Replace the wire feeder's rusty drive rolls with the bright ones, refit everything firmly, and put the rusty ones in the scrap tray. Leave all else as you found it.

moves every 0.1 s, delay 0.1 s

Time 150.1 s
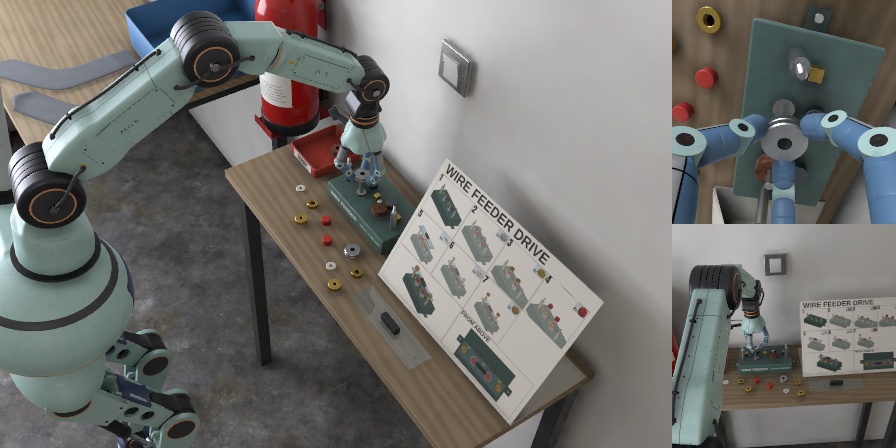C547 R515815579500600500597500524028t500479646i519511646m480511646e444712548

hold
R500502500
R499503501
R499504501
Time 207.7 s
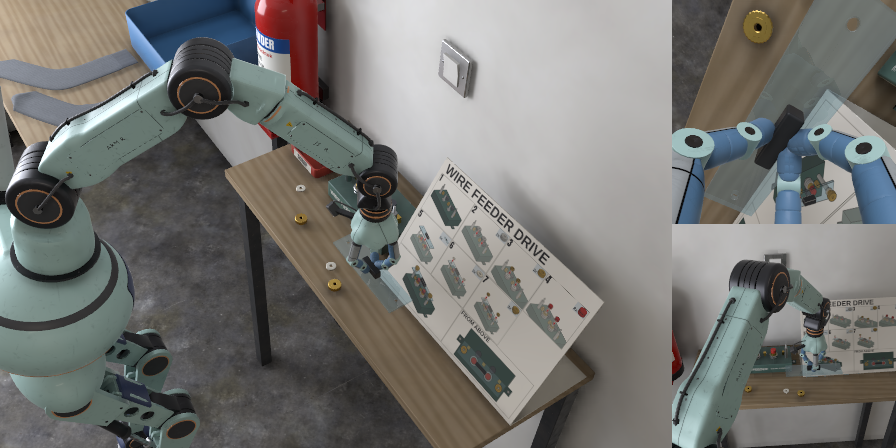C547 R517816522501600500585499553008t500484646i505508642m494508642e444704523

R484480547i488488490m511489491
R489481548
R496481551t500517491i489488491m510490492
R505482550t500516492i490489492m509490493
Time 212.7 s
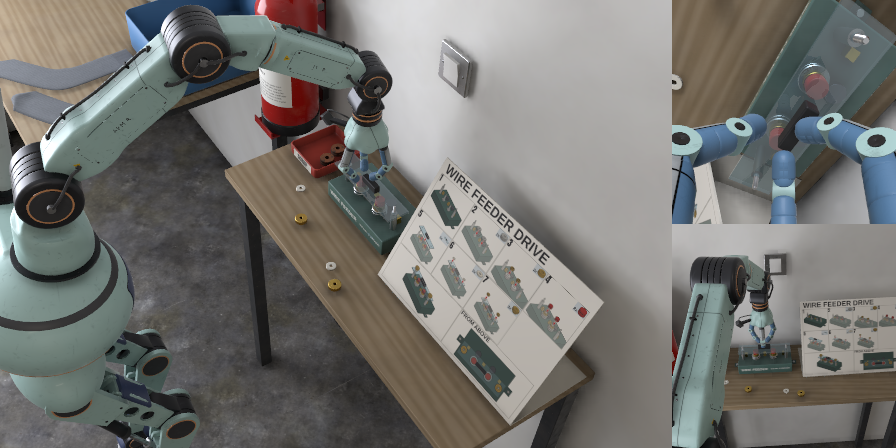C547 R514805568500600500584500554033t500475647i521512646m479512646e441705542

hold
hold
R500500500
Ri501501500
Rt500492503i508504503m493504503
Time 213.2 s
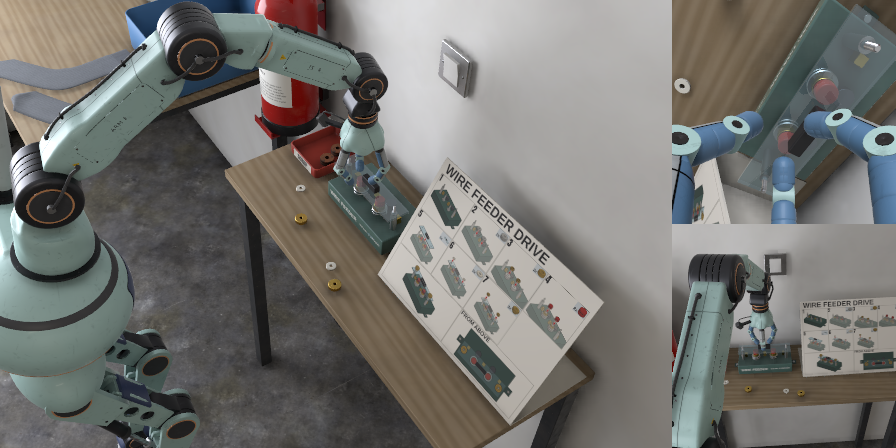C547 R514805568500600500584500554036t500474647i522513646m478513646e440704542

Rt500477504i523513505m477513505
Rt500459503i538522503m462522503
Rt500457498i540523497m460524497
Rt500468496i528517495m472517495
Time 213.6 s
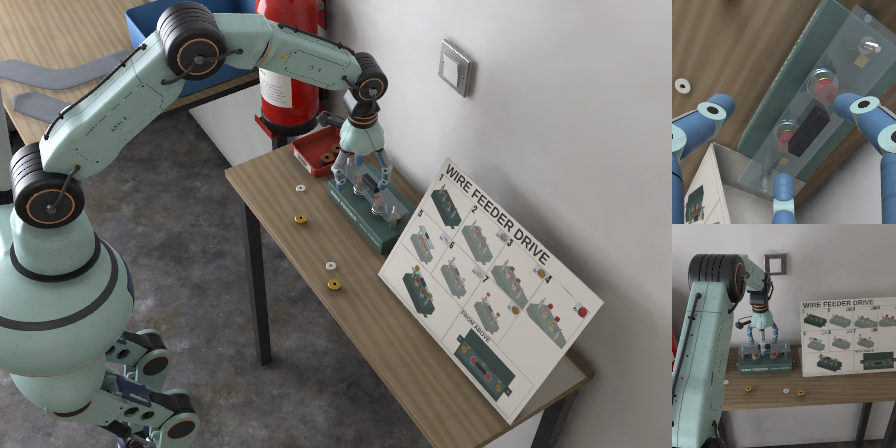C547 R514805568500600500584500554114t500435651i556533651m444532651e440704542

Rt500484496
Rt500492498
Ri502501499m498501499
Rt500499499
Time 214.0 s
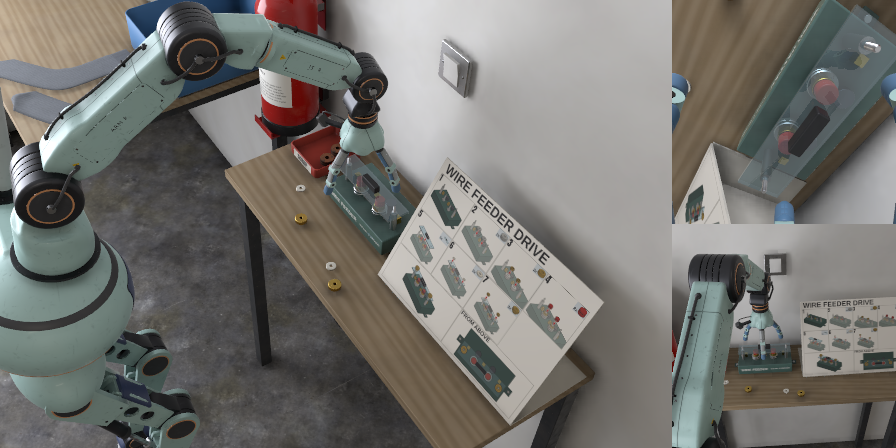C547 R514805568500600500584500554142t500418647i570541647m430541647e440704542

Rt500506500i496497500m504497500
R498501498500499500500t500512500i490494500m510494500
R497502496t500512500i490494500m510494500
R494503493500498500500t500509499i491495499m509495499
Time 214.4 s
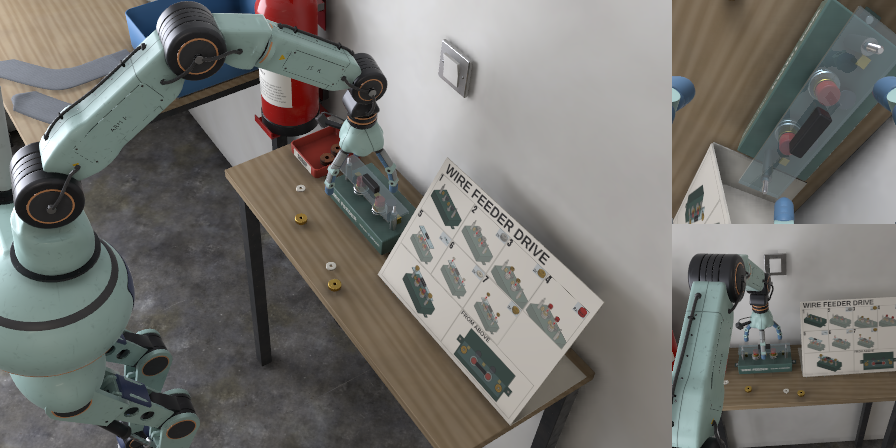C547 R513806567500600500584500555127t500429647i562536647m438536647e440703542

R492504490500497500500t500506500i491495500m509495500
R490506487500496500500t500505500i490494500m510494500
R489507485500495500500t500505500i490494500m510494500
R488509483500494500500t500507500i490494500m510494500
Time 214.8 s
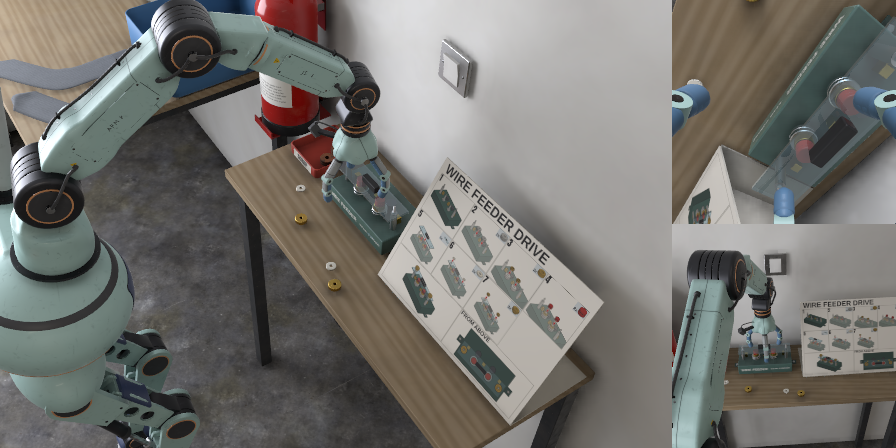C547 R509808561500600500580500560104t500436647i550529647m450529647e438700540

R487511482500492500500t500508500i490494500m510494500
R487511481500491500500t500508500i490494499m510494499
R488512481500492500500t500508500i490494495m510494495
R489513480499491501500t500508500i490494491m510494491
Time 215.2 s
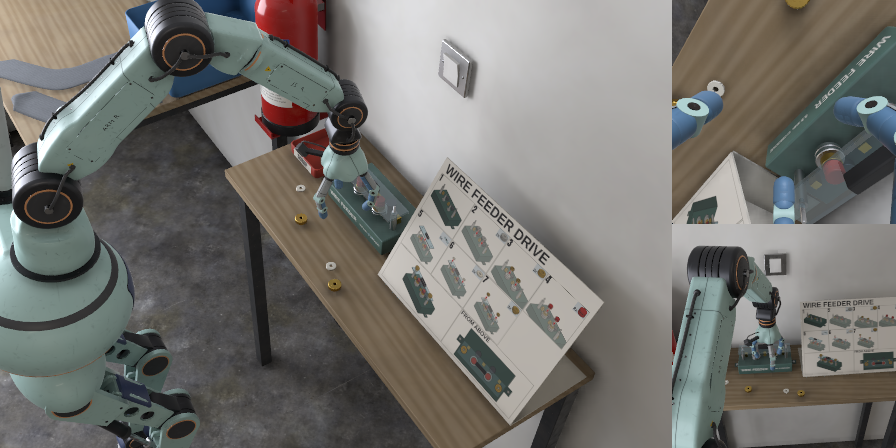C547 R504813553501600500572499569079t500446647i538522645m462522645e436698536

R491514479499490501500t500509499i488493487m511493487
R493515480500490500500t500511496i490494491m510494491
R494516480500491500500t500512492i491495495m510495495
R495516481500491500500t500512489i498499498m503499498
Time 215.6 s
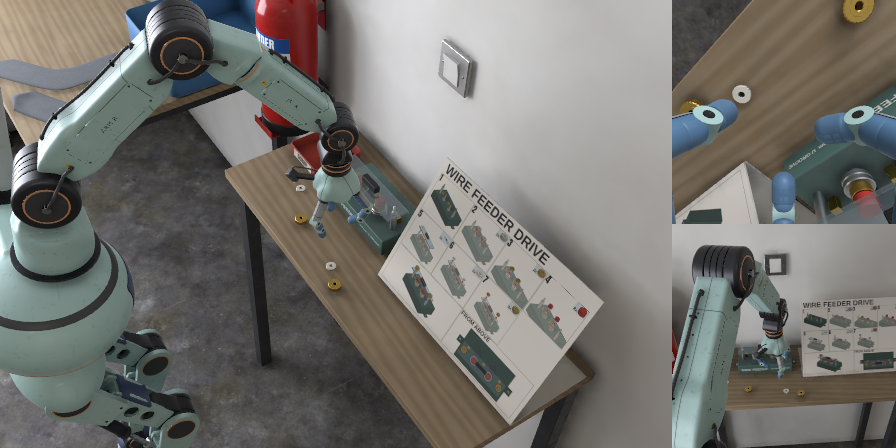C547 R500820545500600500562500579050t500459643i525515633m475514633e437698533

R496518481500492500500t500513490i496497499m504498499
R497519483500492500500t500510494
R497520485500493500500t500507497i497498500
R498519488499494500500t500505499
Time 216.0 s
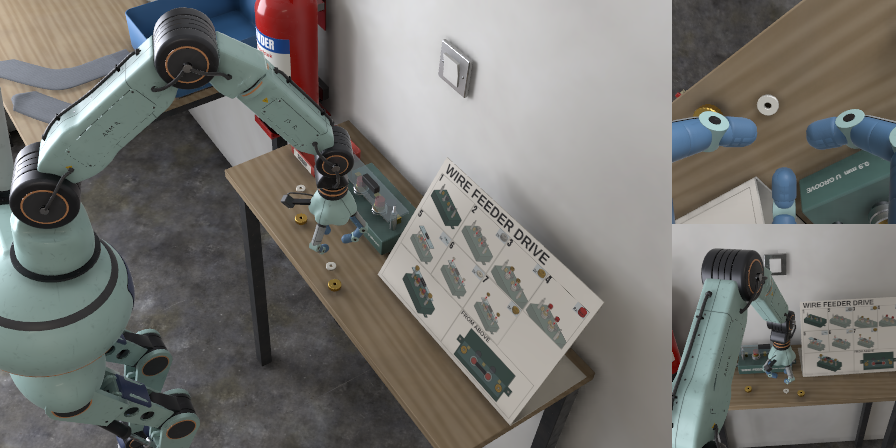C547 R499828537500600501552500586035t500473633i522512632m478513632e440701530

R498518491499495500500t500497502i494497498m505497498
R499516495500497500500t500495501i499500500m501499500
R500513498t500502499i501501500
R500510499500499500500m498501501
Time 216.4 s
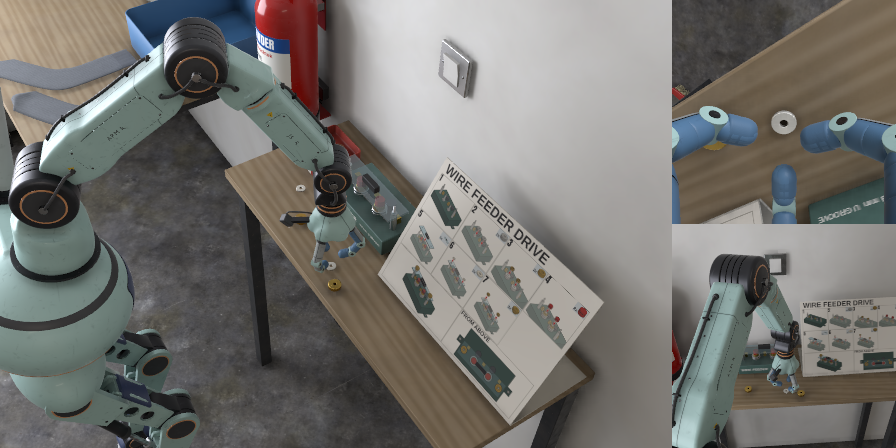C547 R498835534500600500548500588033t500471634i519511632m480511632e444704530

R500506500t500505499
hold
R500501500
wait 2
R500506500
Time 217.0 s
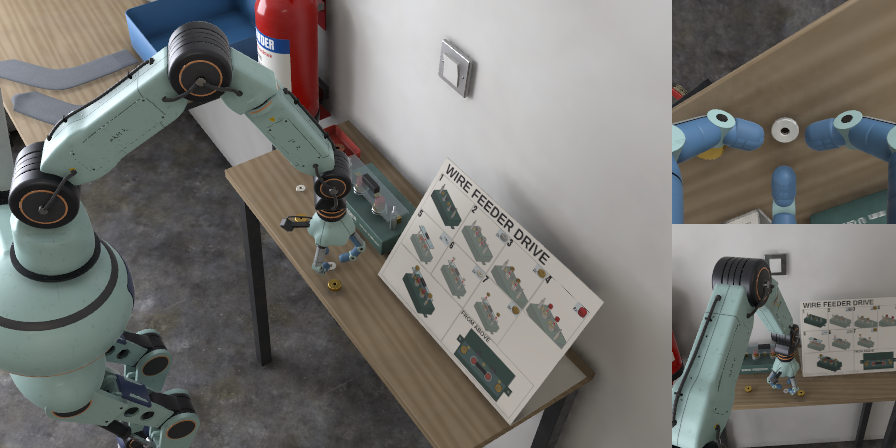C547 R499837534500600500547500588032t500476633i521512632m479512632e445705530

R500511501
R500511501
R500508500
R500506500
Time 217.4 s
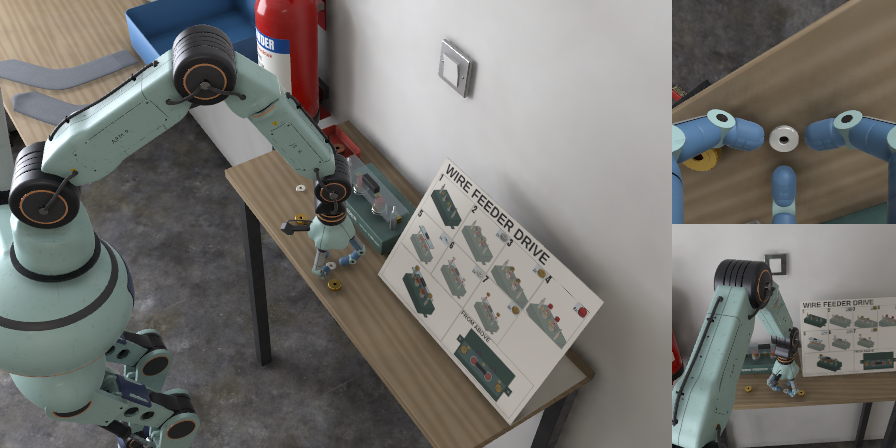C547 R499841534500600500547500588032t500476633i521512632m479512632e447708530

R500504500
R500502500
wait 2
Rt500504500i496498500m504498500
hold
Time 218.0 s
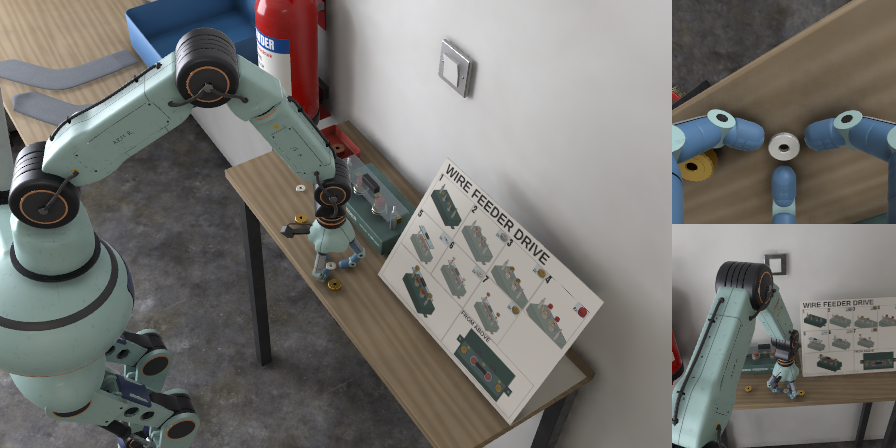C547 R498842534500600500547500588032t500476633i521512632m479512632e447709530

Rt500504500i496498500m504498500
Rt500503500i496498500m504498500
Rt500503500i496498500m504498500
Rt500503500i496498500m504498500
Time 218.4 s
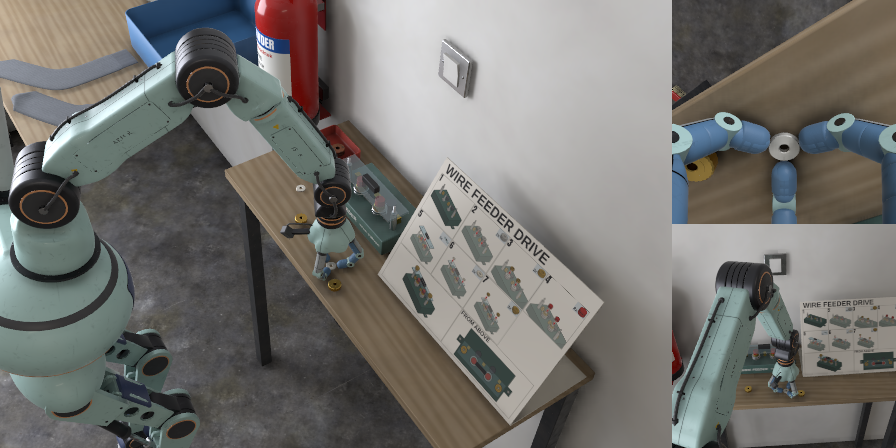C547 R498842534500600500547500588021t500481632i516510632m484509632e447709530

Rt500504500i496497500m504497500
Rt500499500i500499500m500499500
Rt500501499i497498498m503498498
Rt500502497i496498496m504498496
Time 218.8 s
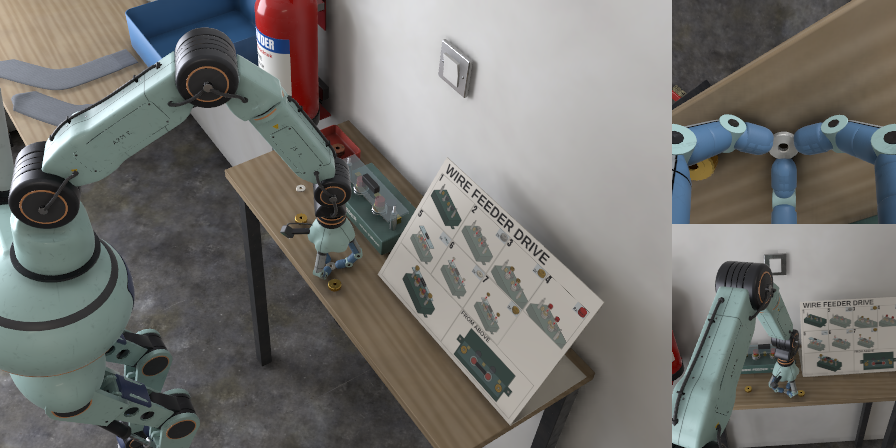C547 R498842534500600500547500588017t500482633i514508633m486508633e447709530

R500499500t500503498i496498497m504498497
R500496500t500503499i495498498m504498498
R500493500t500503499i496498498
R500491500
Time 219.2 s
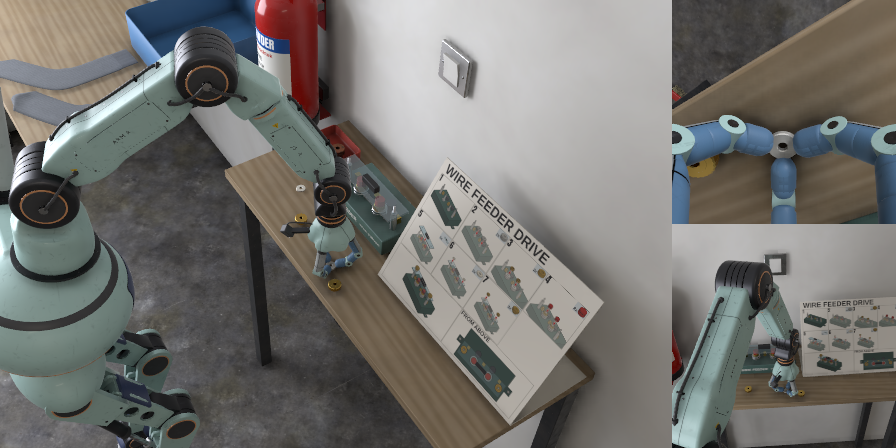C547 R498840534500600500547500588016t500483632i513508632m487507632e446708530

R501489500
R503486501
R508478504
R515468508
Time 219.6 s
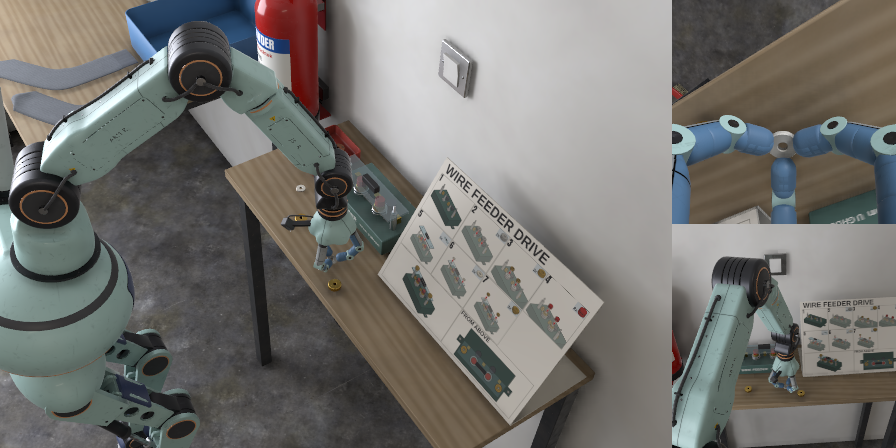C547 R501832536500600500547500588016t500483632i513508632m487507632e444704530

R522463511
R527462514
R531464516
R533467518
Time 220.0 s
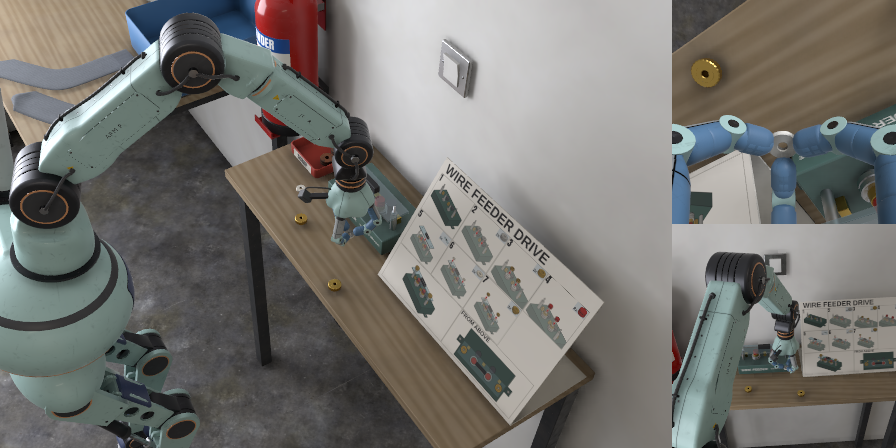C547 R511817541500600500547500588016t500483632i513508632m487507632e442703531

R535472519
R538477521
R535486519
R527499516i497497498m505498497
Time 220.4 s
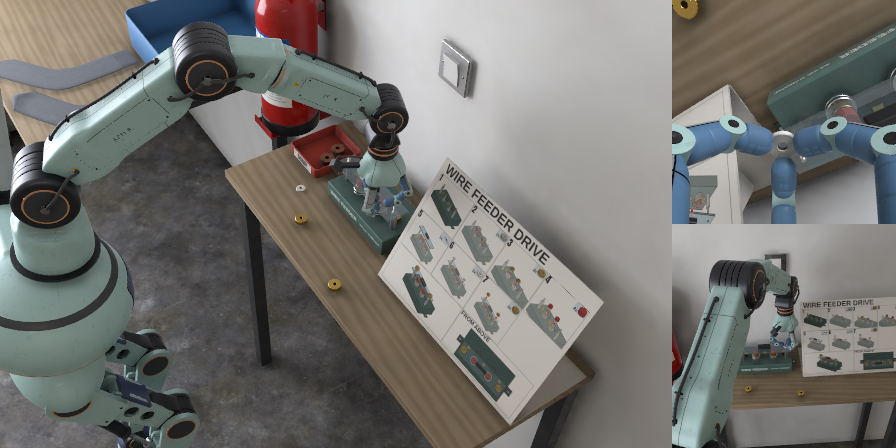C547 R527807549499600500547500588016t500483632i513508632m487507632e448711534

R518509511
R509514505
R502512501
R500506500
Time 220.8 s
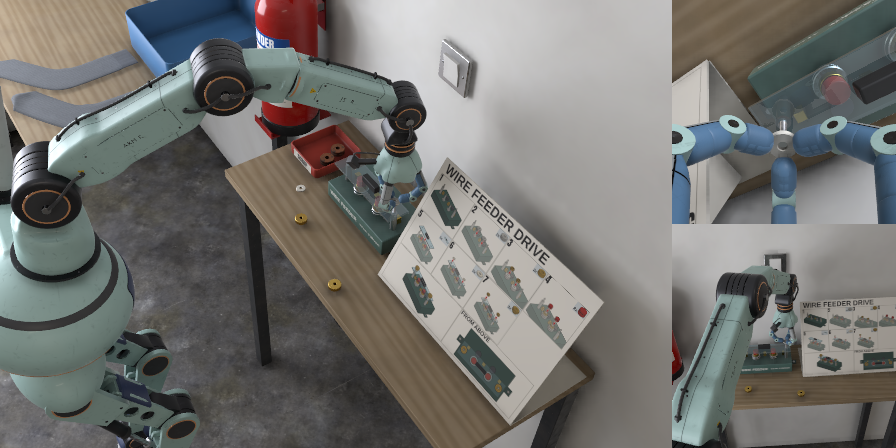C547 R531812552499600500547500588016t500483632i513508632m487508632e452718536

hold
hold
R501502500
R501504500
R500505500
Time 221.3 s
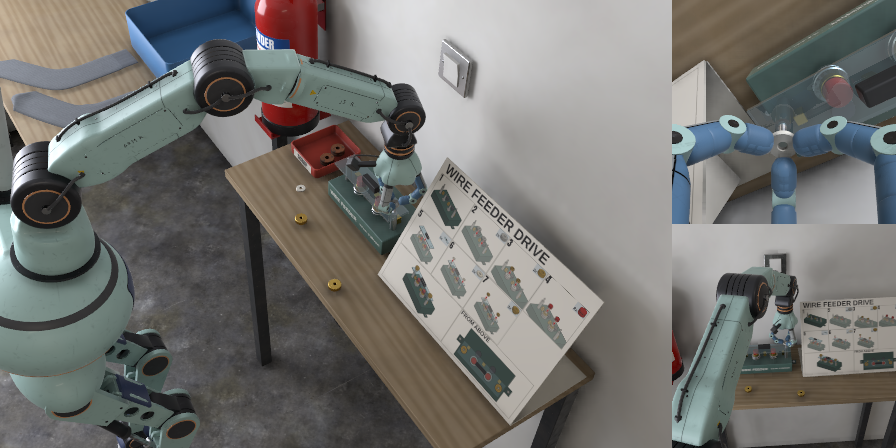C547 R532813552500600500547500588016t500483632i513508632m487508632e452719536

R500504500
R500504500
R500503500
R500502500
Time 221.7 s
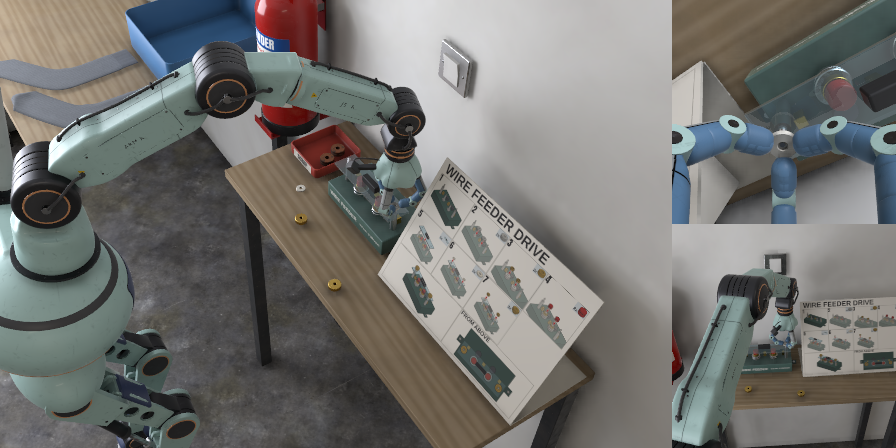C547 R532814552500600500547500588016t500483632i513508632m487508632e452719536

R500501500
hold
hold
R500503500
R500506500
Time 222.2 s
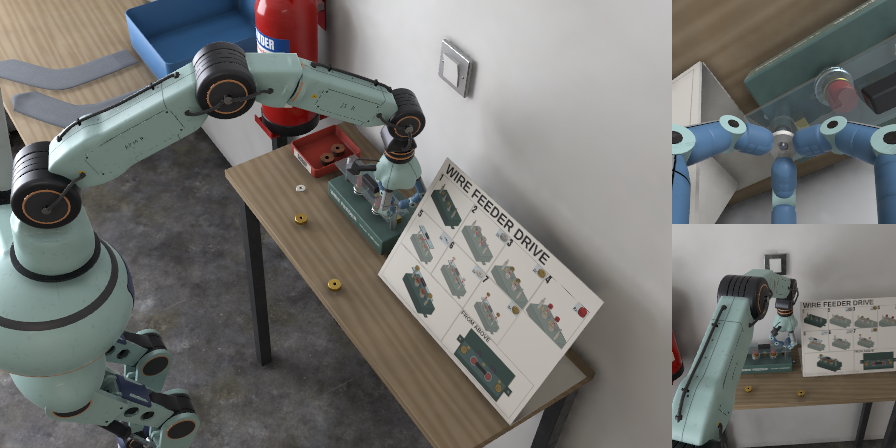C547 R532815552500600500547500588016t500483632i513508632m487508632e453720536

R500507500
R500505500
R500503500
hold
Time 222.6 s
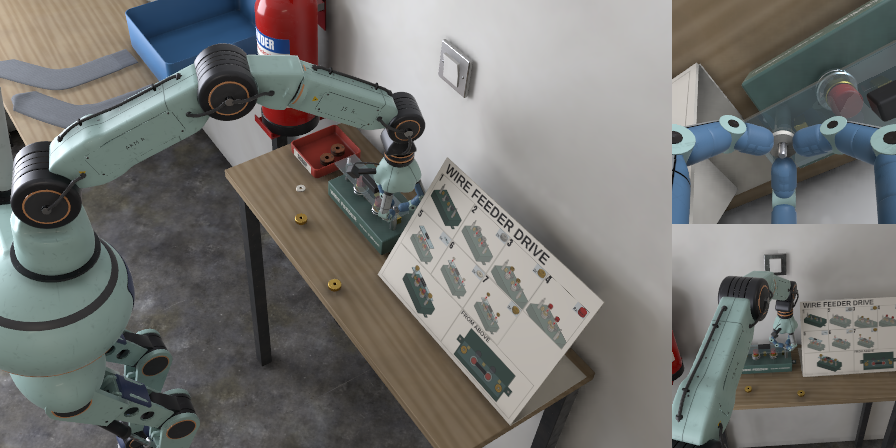C547 R532817552500600500547500588016t500483632i513508632m487508632e453721536

hold
Rt500502499i498498499m502499499
Rt500501500i499500500m501500500
Rt500498500i502501500m498501500
Rt500495500i504502500m496502500
Rt500492500i507504500m492504500
Rt500494500
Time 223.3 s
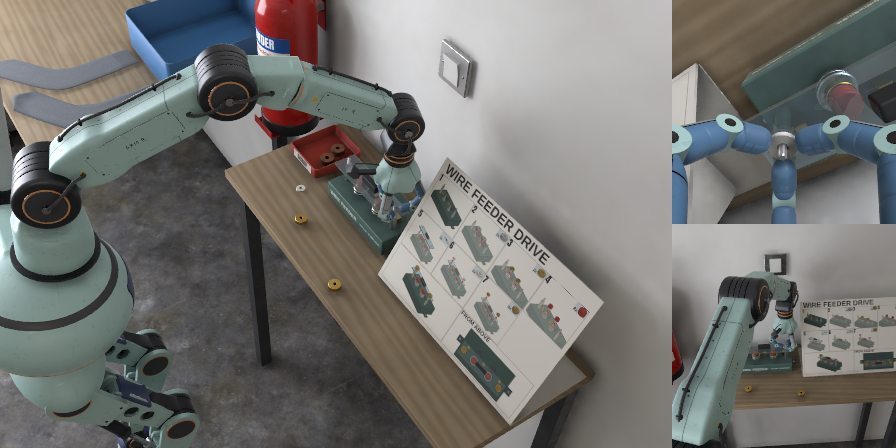C547 R532818552500600500547500588024t500479632i517510632m483509632e453721536

Rt500497500
hold
R500495500
R500486500500501500500
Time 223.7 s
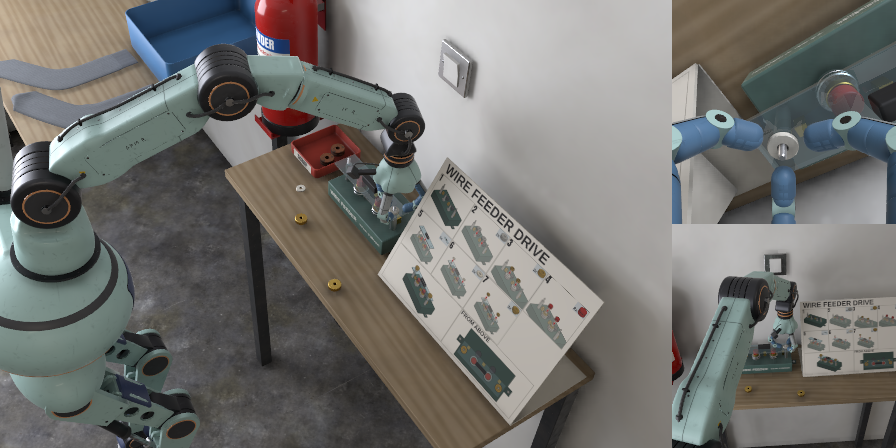C547 R532817552500600500547500588032t500476632i520512632m479512632e453720536

R495481502500506499500
R486482505500514500500
R473489510500523500500
R460501516500530500500
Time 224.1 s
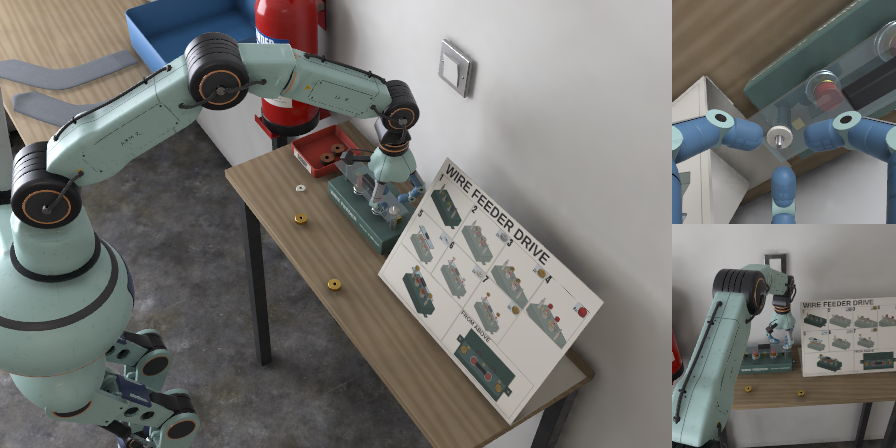C547 R526810555500600500563500577032t500476632i520512632m479512632e448712537

R452509519500535500500
R450513519500536500500
R450515519500537501500
R450515519500538501500
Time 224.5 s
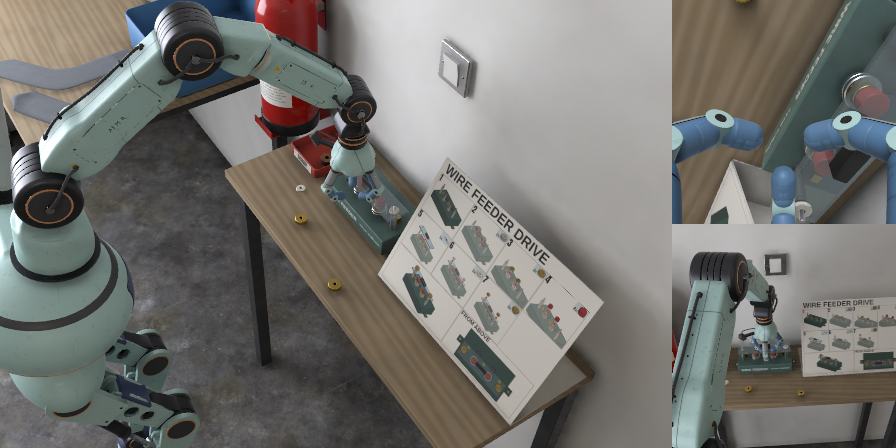C547 R504815563501600500594499533032t500476632i520512632m479512632e437700541

R452516522501538500500
R454516526501538500500
R461517534501538501500
R473518542500538501500
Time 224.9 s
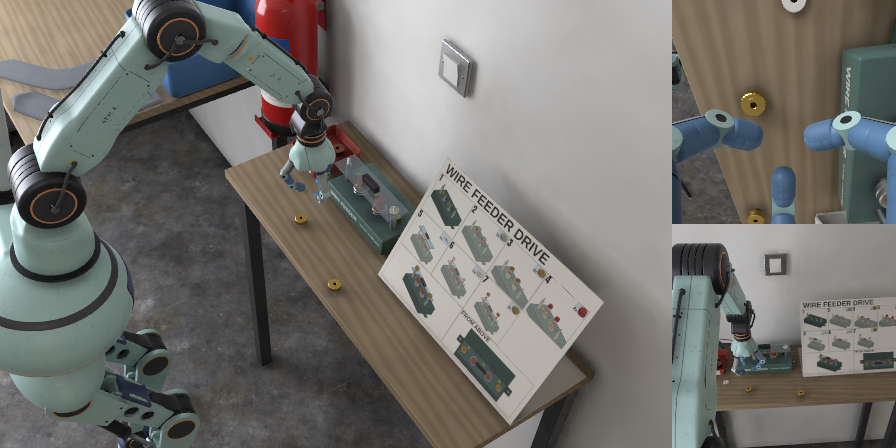C547 R485822575501600500597499477032t500476632i520512632m479512632e431697547

R486521545500536500500
R494526543501535500500
R498527531501528500500
R500523515501517500500
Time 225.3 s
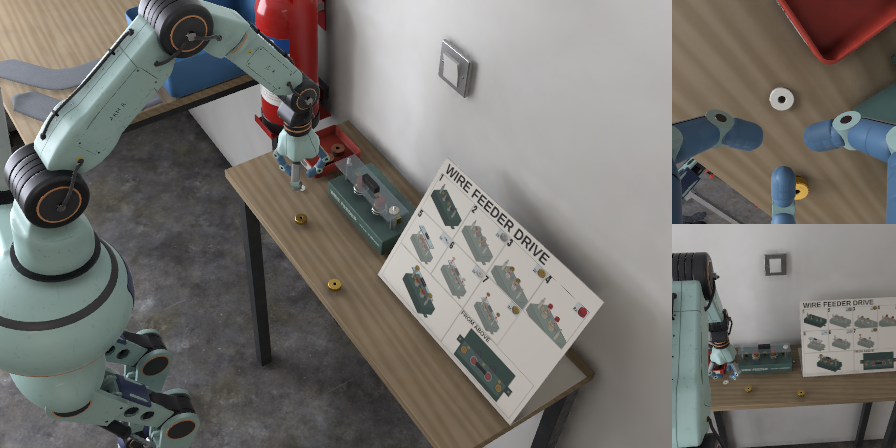C547 R481833592500600499574499433032t500476632i520512632m479512632e433705558

R501516504501508500500
hold
hold
hold
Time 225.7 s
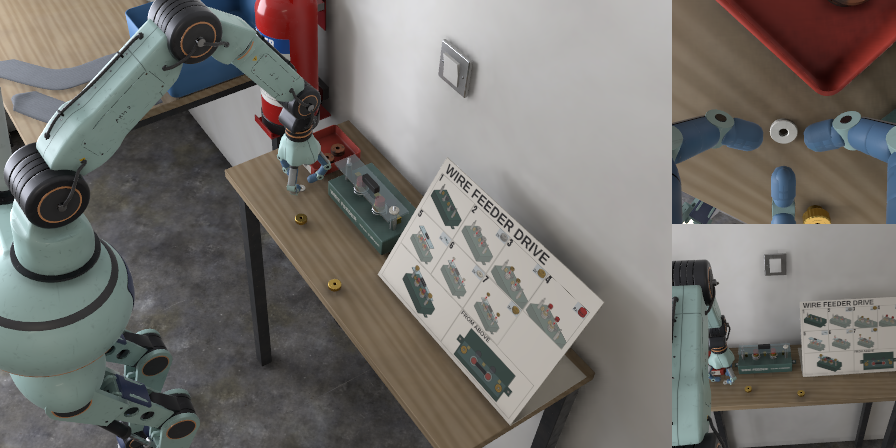C547 R481837593500600500569500428032t500476632i520512632m479512632e435708559

hold
R500506500
R500511500
R500511500
R500507500
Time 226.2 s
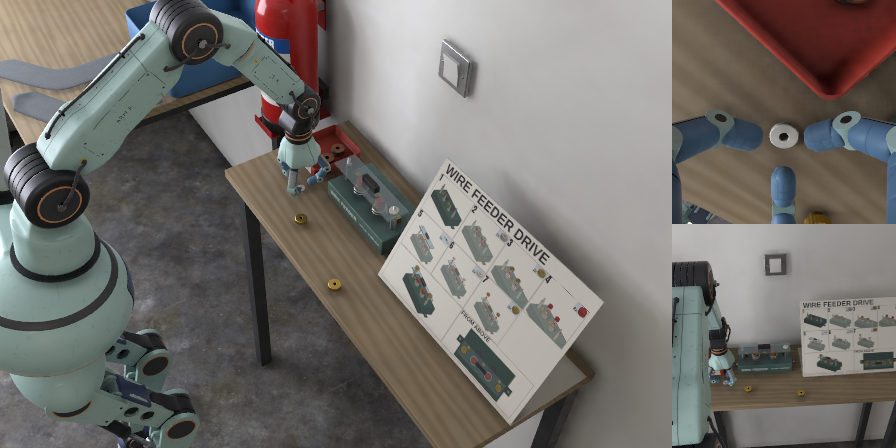C547 R481840593500600500570500428032t500476632i520512632m479512632e436710560

R500506500
R500504500
R500502500
hold
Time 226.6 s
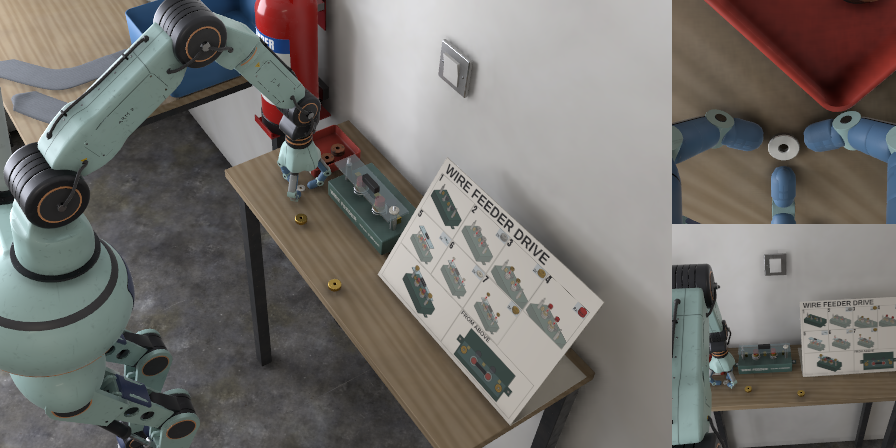C547 R481842593500600500570500428032t500476632i520512632m479512632e436711561

hold
Rt500505500i496498500m504498500
hold
Rt500505501
Rt500503501i496498501m504498501
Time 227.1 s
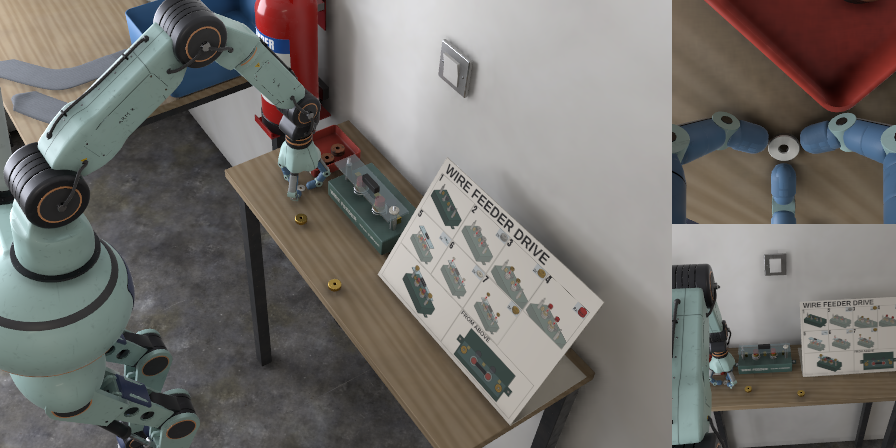C547 R481842593500600500570500428024t500480632i517510632m482510632e436711561

Rt500503500i496498500m504498500
Rt500503500i496497500m504498500
Rt500504500i496497500m504498500
Rt500499500i499499500m501500500
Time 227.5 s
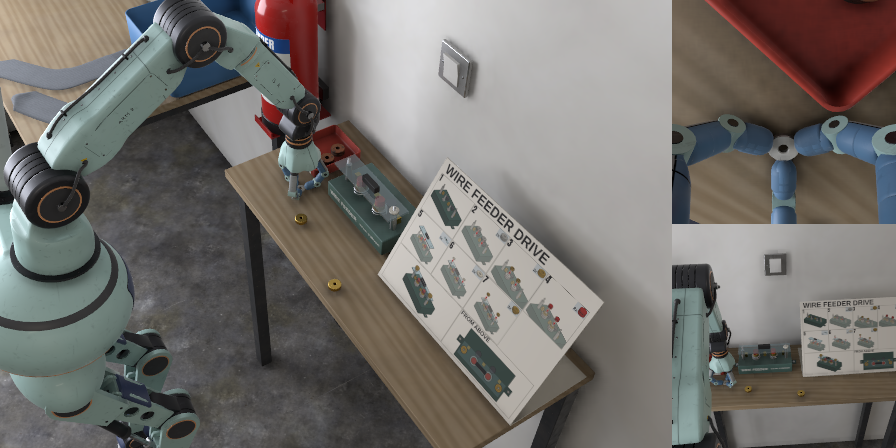C547 R481842593500600500570500428017t500483633i514508633m485508633e436711561

Rt500501498i497498497m504498497
Rt500502497i496497496
R500499500i496498497
R500496500t500502499
R500493500
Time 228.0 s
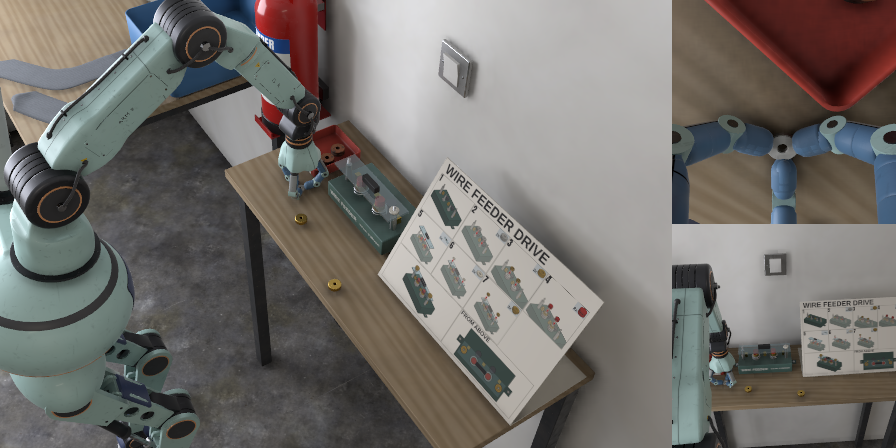C547 R481842593500600500570500428016t500483631i513507632m486508632e436711560

R500491500500499500500
R501488500500497500500m503498498
R502482500500494500500
R507473499500488500500m503497498
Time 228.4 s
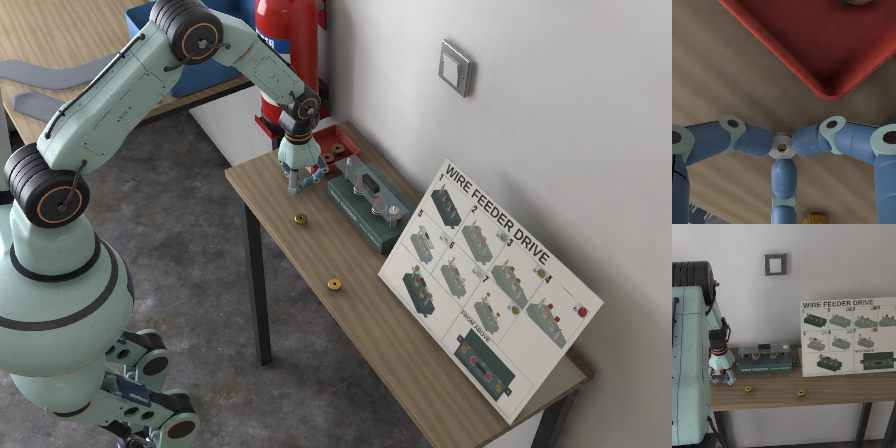C547 R481837593500600500572500430016t500483632i513507632m486508632e434707559

R514464498500481500500
R522459497499475500500
R530460496499470500500
R537463495500468501500
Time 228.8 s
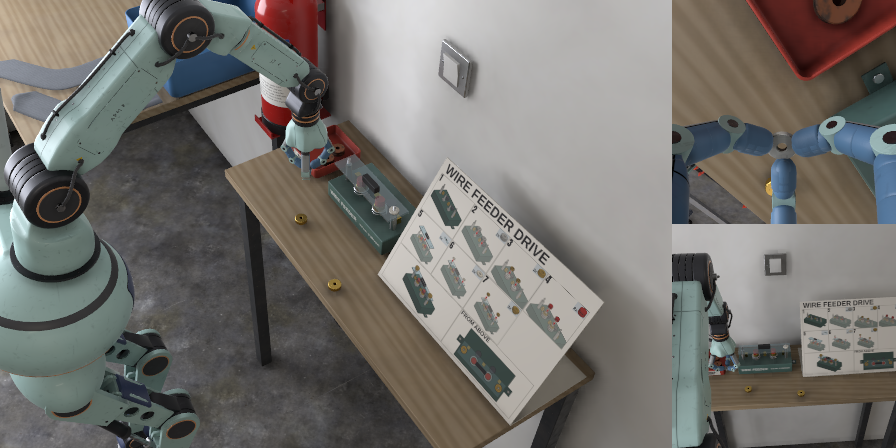C547 R488821592501600500590499456016t500483632i513507632m486508632e432702554

R539468495500470501500
R537476495499475500500
R531488496499482500500
R521500498500489500500
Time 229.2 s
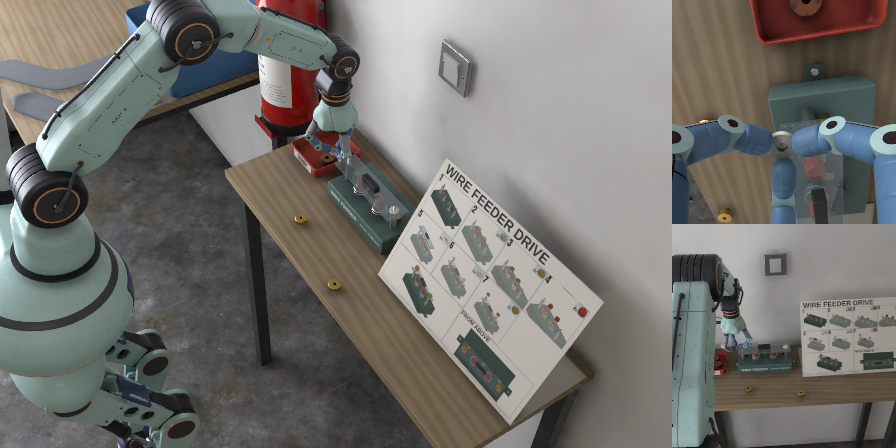C547 R504809590500600500600500495016t500483632i513507632m486508632e438707553

R510510499500494500500
R503511499500498499500
R500507500
hold
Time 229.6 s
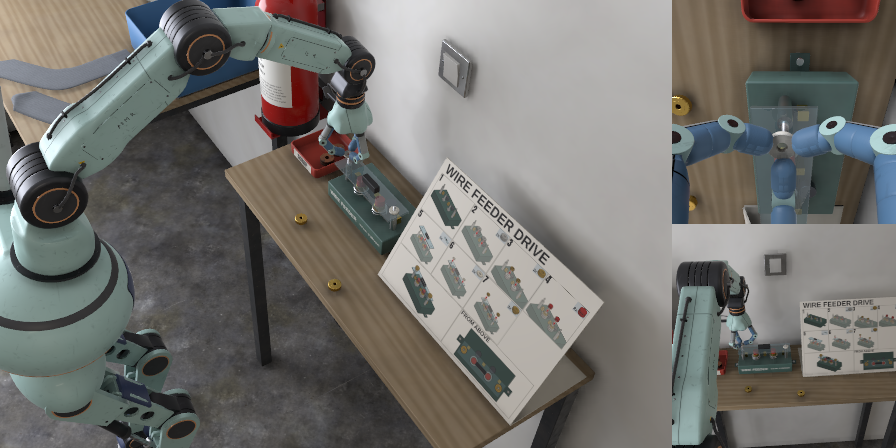C547 R508812589500600500600500504016t500483632i513507632m486508632e440710553

R500500500
hold
R501501500
R501502501
R501503501
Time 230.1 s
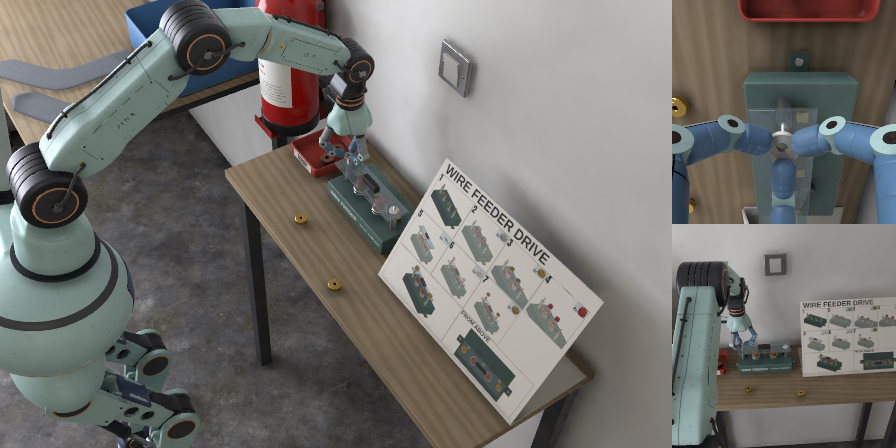C547 R509813590500600500600500503016t500483632i513507632m486508632e440710553

R500504500
R500505500
R500504500i497499499m502497499
R500503500
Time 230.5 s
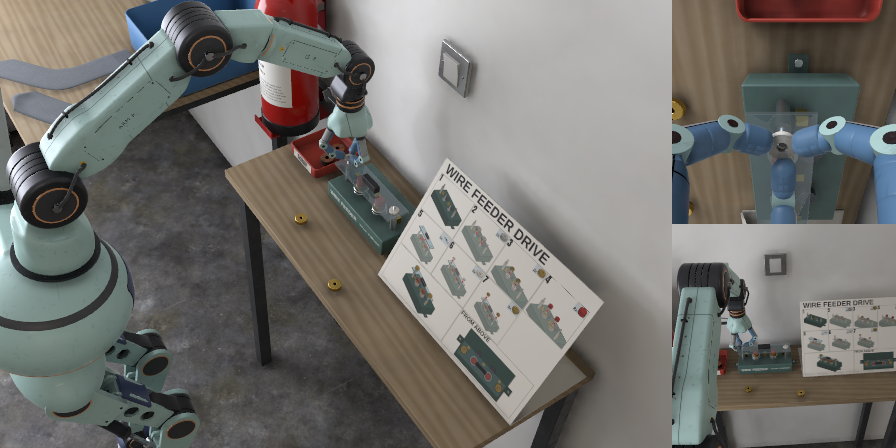C547 R509814590500600500600500503016t500483632i513507632m486508632e440711553

hold
hold
hold
R500503500
R500506500
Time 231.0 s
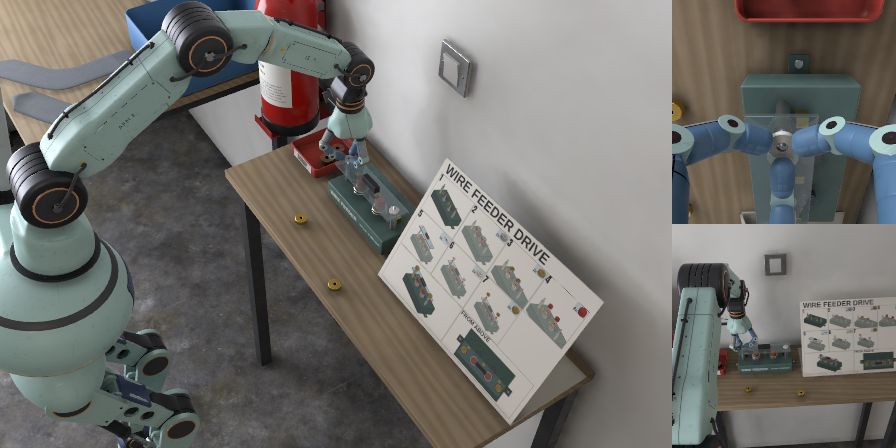C547 R509815590500600500600500503016t500483632i513508632m486507632e441711553

R500507500
R500505500
hold
hold
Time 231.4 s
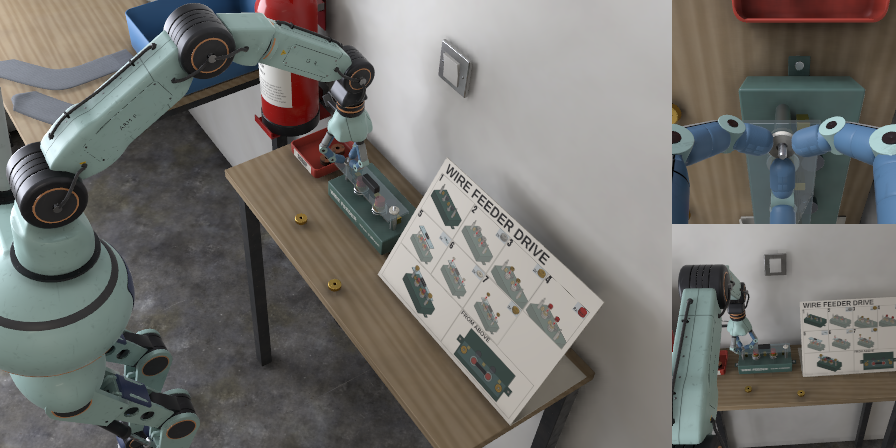C547 R509817590500600500600500503016t500483632i513508632m486507632e441712554

Ri498498499m502498498
Rt500501500i499499500m501499500
Rt500499500i501501500m499501500
Rt500496500i503502500m497502500
Rt500494500i505503500m495503500
Ri507504500m494504500
Rt500497500
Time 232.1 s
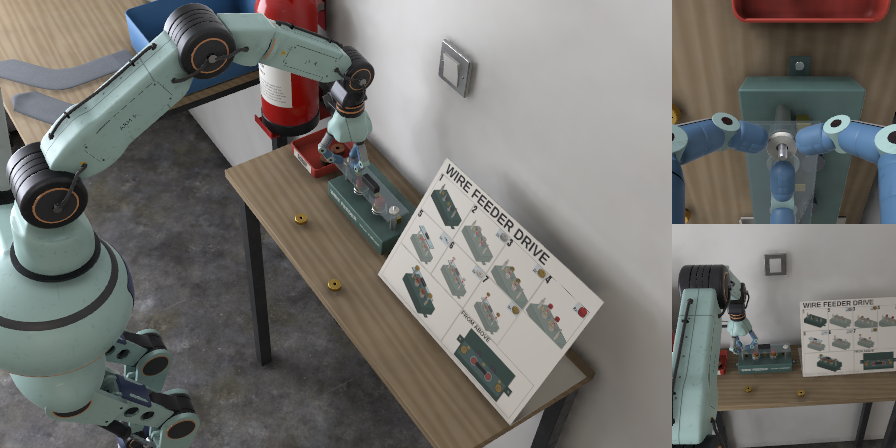C547 R509817590500600500600500503026t500478632i517510632m482509632e441712554

hold
hold
Rt500499501
R501499500
R500493500m500501500
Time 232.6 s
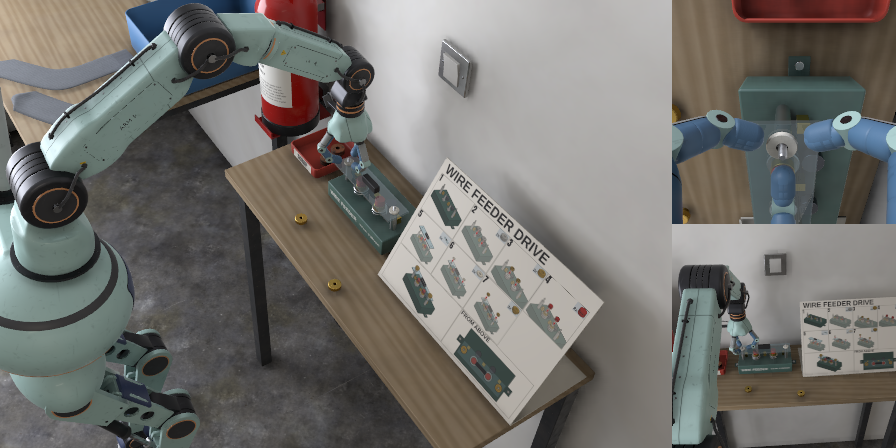C547 R509817590500600500600500503032t500476633i520512632m479511632e441712554

R499486499
R495481496
R491482492
R489486491
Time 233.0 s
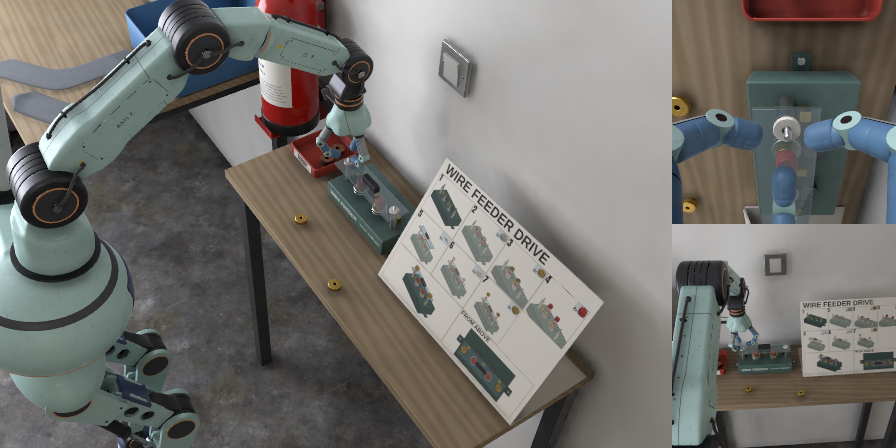C547 R507810588501600500600499503032t500476633i520512632m479512632e438707552

R490491491
R494496495
hold
hold
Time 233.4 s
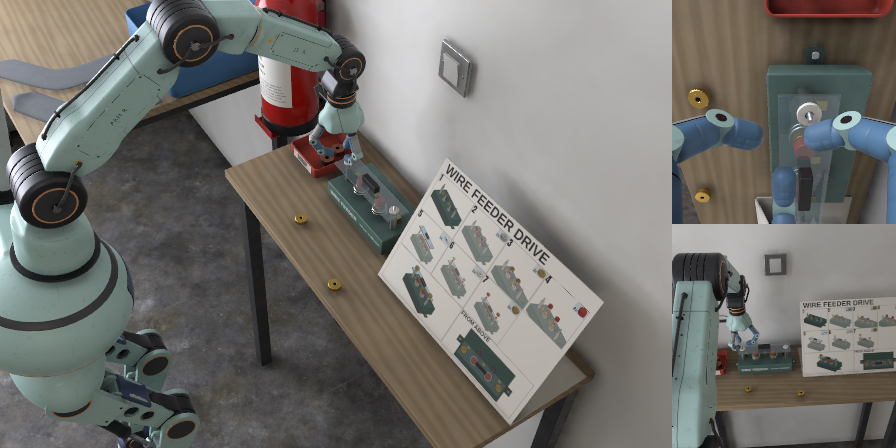C547 R504808586500600500600500503032t500476633i520512632m479512632e436703550

hold
Ri501500501m500500501
Rt500494505i506503506m494503506
Rt500476514i522512515m479512515
Rt500460515i534520515m466520515
